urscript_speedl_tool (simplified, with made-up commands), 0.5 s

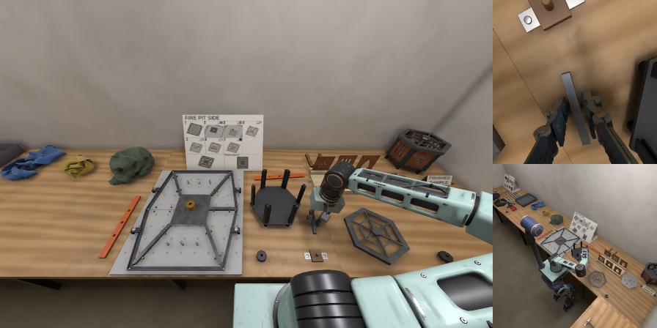R 282 640 332, 1 100 0, -98 1 18, 24. Base. Camera 1512, 0 69 73, 100 0 0

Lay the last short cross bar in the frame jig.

speedl(in_tool([0.000, 0.000, 0.000, 0.00, 0.00, 0.00]), a=5)
rq_move(255)
set_base([0.000, 0.000, 0.000])
